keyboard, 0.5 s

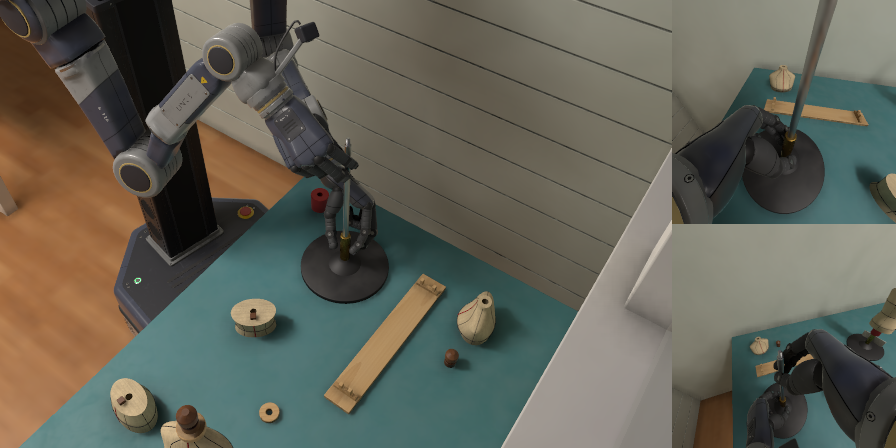R 20 720 729, 56 81 19, 32 0 -95, 1, tips 15 39 124, 24 54 125, 6 57 125, -10 41 57, -22 41 52. L 23 927 733, -17 74 -65, -97 -1 25, 22, tips 15 -28 125, 24 -65 126, 6 -65 125, -10 -40 65, -21 -39 60. Base. Camera 989, 1 77 64, 100 -1 0

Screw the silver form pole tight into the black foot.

R> w1 e25 x1 ring -1 1 -1 L> a1 s1 q42 x1 ring 0 0 1
